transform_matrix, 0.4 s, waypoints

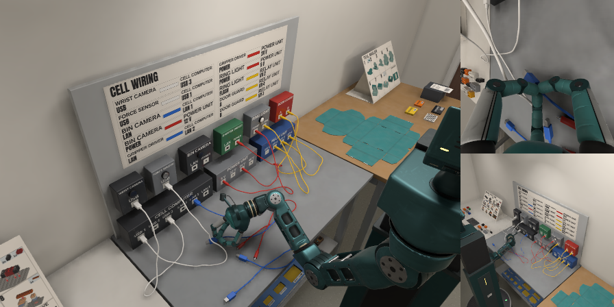R 172 -516 41, 56 -30 -77, -68 36 -64, 1, tips 0 -6 134, 9 5 137, -9 5 137. Base. Camera 658 20 976, -56 -56 -61, -71 71 1
matrix: -0.470 -0.678 0.564 0.172 -0.882 0.361 -0.302 -0.516 0.002 -0.640 -0.768 0.041; gripper: 0.001; thumb: 0.000 -0.006 0.134; index: 0.009 0.005 0.137; middle: -0.009 0.005 0.137
base: 0.000 0.000 0.000

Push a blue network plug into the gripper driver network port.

matrix: -0.486 -0.672 0.559 0.166 -0.874 0.373 -0.312 -0.523 0.001 -0.640 -0.768 0.043; gripper: 0.000; thumb: 0.000 0.003 0.128; index: -0.008 -0.005 0.122; middle: 0.008 -0.004 0.122
